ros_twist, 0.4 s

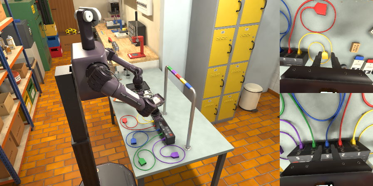R 464 -8 841, 14 0 -99, 0 100 0, 30. L 410 261 909, 7 0 -100, -1 100 0, 30. Base. Camera 26 -1089 1873, 23 82 -53, 96 -29 -3

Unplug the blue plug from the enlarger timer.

right_twist: {linear: {x: 0.016, y: 0.000, z: -0.087}, angular: {x: 0.00, y: -0.01, z: 0.02}}
right_gripper: {position: 0.030}
left_twist: {linear: {x: 0.000, y: 0.000, z: 0.000}, angular: {x: 0.00, y: 0.00, z: 0.00}}
left_gripper: {position: 0.030}
cmd_vel: {linear: {x: 0.000, y: 0.000}, angular: {z: 0.000}}
